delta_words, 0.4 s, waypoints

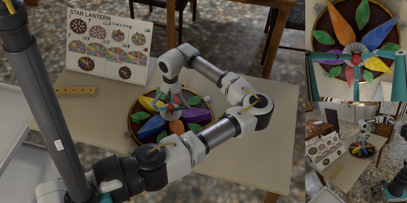R 27 1239 944, 0 100 0, -79 0 61, 30, tips 0 -22 168, 18 11 167, -18 11 167. Base. Camera 1304, -3 78 63, 100 4 0

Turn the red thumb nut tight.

R right 0 ccw 12 open 4t500498500i501500500m498501500 B500500500
